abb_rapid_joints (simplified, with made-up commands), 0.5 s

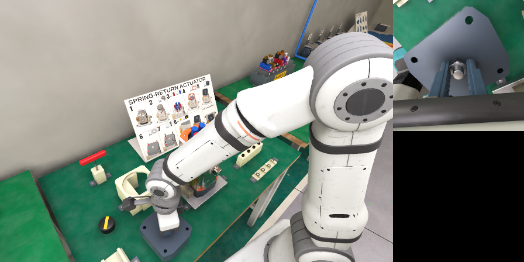R joints -45 14 132 0 35 -30, 322 264 837, -1 0 -100, 96 -26 0, 22. Torso joints 393. Base. Camera 59 390 1451, 61 -46 -65, -54 -84 8
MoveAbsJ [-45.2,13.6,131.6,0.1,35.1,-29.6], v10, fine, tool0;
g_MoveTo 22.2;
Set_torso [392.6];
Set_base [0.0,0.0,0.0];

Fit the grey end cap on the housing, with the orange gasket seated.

MoveAbsJ [-42.8,0.4,123.2,-0.3,56.5,-30.0], v300, fine, tool0;
g_MoveTo 0.7;
